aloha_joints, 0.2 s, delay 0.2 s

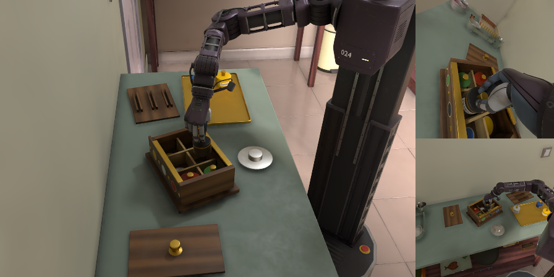R joints 66 56 -72 90 71 -51 13, 568 -241 136, -3 3 -100, 93 37 -2, 13, tips 13 27 105, 20 52 105, 5 54 106, -8 34 54, -18 33 49. Torso joints 837. Base. Camera 1314 406 914, -60 -50 -62, -65 76 1
[1.149, 0.984, -1.263, 1.566, 1.247, -0.899, 0.220, 0.16, 0.013, 0.027, 0.105, 0.020, 0.052, 0.105, 0.005, 0.054, 0.106, -0.008, 0.034, 0.054, -0.018, 0.033, 0.049, 0.837, 0.000, 0.000, 0.000]

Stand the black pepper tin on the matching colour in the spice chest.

[1.053, 0.944, -1.280, 1.490, 1.204, -0.790, 0.196, 0.12, 0.013, 0.029, 0.104, 0.019, 0.051, 0.105, 0.005, 0.052, 0.105, -0.008, 0.034, 0.054, -0.017, 0.033, 0.049, 0.837, 0.000, 0.000, 0.000]
